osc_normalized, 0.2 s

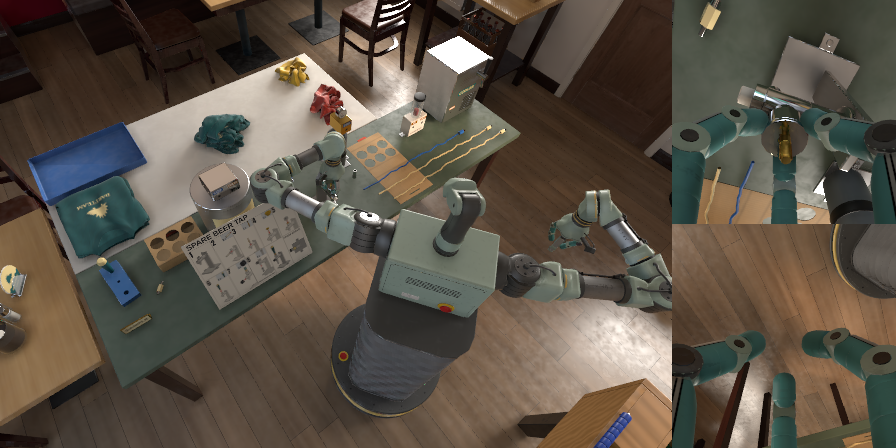R 318 -408 266, 0 0 -100, 0 100 0, 31, tips 0 -24 147, 20 12 147, -20 12 146. L 362 420 184, -1 2 -100, -26 96 2, 26, tips 0 22 146, 18 -11 146, -18 -10 146. Base. Camera -533 151 1385, 52 14 -85, 30 -95 3

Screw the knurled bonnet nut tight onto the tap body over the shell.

[0.000, 0.000, 0.000, 0.000, 0.000, 0.000, 0.57, 0.000, 0.000, 0.000, 0.000, 0.000, 0.000, 0.000, 0.000, 0.000, -0.006, -0.004, -0.002, 0.000, 0.009, -0.685, 0.84, 0.000, 0.000, 0.000, 0.000, 0.000, 0.000, 0.000, 0.000, 0.000, 0.000, 0.000, 0.000]
